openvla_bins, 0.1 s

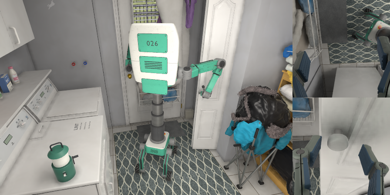R 653 -54 2128, 12 -11 99, 99 3 -12, 61. L 184 -470 2236, 24 82 53, 34 44 -83, 98. Base. Camera 998, -4 -88 -48

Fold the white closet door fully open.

130 135 115 128 128 128 147 128 128 128 128 128 128 215 128 128 128
